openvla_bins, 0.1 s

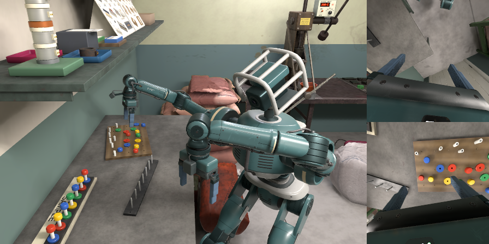R -285 -6 1456, -10 94 31, -40 -32 86, 110. L 42 203 841, 0 92 40, 70 28 -66, 110. Base. Camera 752, 0 -92 -40

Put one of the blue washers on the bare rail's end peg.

125 131 135 128 155 135 255 128 128 128 128 128 128 255 128 128 128
